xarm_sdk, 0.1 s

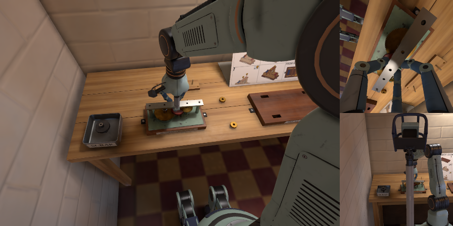R 409 134 105, 1 1 -100, 100 -1 1, 24, tips 0 -26 147, 13 11 143, -13 11 144. Base. Camera 52 200 575, 55 -8 -83, -14 -99 0
arm.set_servo_cartesian([408.9, 133.5, 104.6, 179.5, -0.3, 89.5])
arm.set_gripper_position(143)
arm.move_thumb(0.0, -26.4, 147.0)
arm.move_index(12.5, 10.8, 143.3)
arm.move_middle(-13.1, 10.7, 143.7)
base.move(0.0, 0.0, 0.0)

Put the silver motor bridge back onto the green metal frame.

arm.set_servo_cartesian([408.9, 133.5, 99.5, 179.5, -0.3, 89.5])
arm.set_gripper_position(56)
arm.move_thumb(0.0, -14.0, 142.5)
arm.move_index(9.6, 4.1, 140.5)
arm.move_middle(-10.0, 5.2, 141.2)
base.move(0.1, 0.1, 0.0)
